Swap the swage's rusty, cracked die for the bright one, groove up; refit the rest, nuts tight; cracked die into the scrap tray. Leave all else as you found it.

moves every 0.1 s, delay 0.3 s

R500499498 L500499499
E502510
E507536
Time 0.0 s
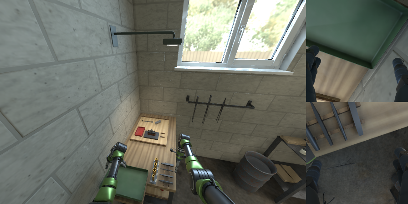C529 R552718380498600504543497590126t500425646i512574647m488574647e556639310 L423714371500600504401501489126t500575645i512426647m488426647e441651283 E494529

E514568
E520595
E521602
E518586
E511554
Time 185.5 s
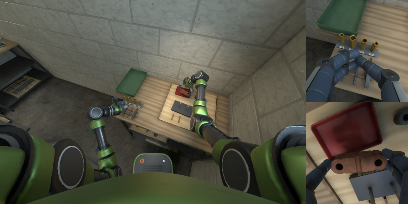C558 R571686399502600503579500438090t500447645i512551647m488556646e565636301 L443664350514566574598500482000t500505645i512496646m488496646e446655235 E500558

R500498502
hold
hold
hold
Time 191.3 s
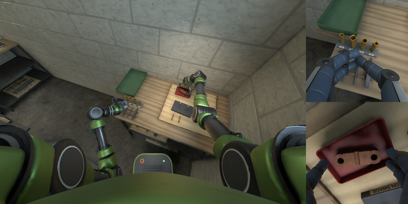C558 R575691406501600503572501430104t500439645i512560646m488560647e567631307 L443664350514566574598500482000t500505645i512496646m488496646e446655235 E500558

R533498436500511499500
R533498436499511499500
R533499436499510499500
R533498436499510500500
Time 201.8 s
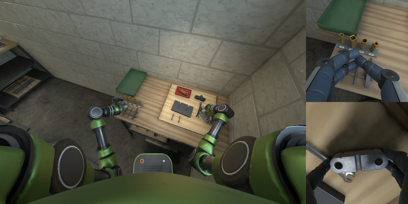C558 R608700342505600502540500408092t500446645i512554646m488555647e560655256 L443664350514566574598500482000t500505645i512496646m488496646e446655236 E500558

R461449517500482500500
R454458520500479500500
R450468522500477501500
R448476523500476501500
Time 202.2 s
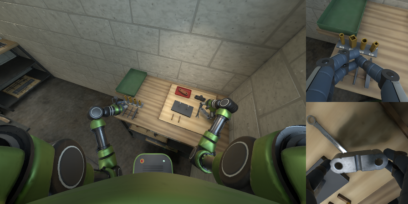C558 R601683345505600502550500413092t500446645i512554646m488555647e562654260 L443664350514566574598500482000t500505645i512496646m488496646e446655236 E500558

R447481523500476501500
R447485523500476500500
R448489522500476501500
R450492522500477500500
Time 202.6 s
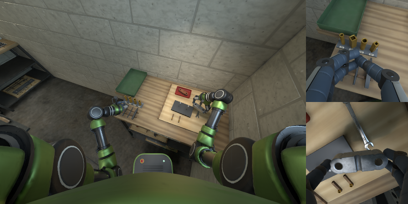C558 R587675351504600503568500427092t500446645i512554646m488555647e562653264 L443664350514566574598500482000t500505645i512496646m488496646e446655236 E500558

R457495519501480501500
R465496515501484501500
R478497509
R488497504500495500500
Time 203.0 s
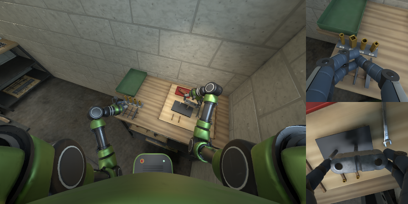C558 R571672359503600504584499446091t500446645i512554646m488555647e561652271 L443664350514566574598500482000t500505645i512496646m488496646e446655236 E500558

R495498500
hold
hold
hold
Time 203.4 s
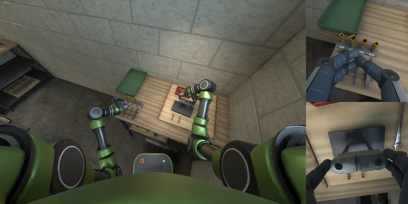C558 R564672362502600505590500456091t500446645i512554646m488555647e560651275 L443664350514566574598500482000t500505645i512496646m488496646e446655235 E500558

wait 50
R501505500501502500500
R501512501501503500500
R501515500
R501513500500502500500
R500511499
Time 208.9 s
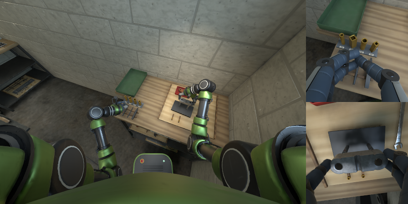C558 R564673362502600505590500456091t500446645i512554646m488555647e560651275 L443664350514566574598500482000t500505645i512496646m488496646e446655236 E500558

R500510499
R500509499
R500508499
hold
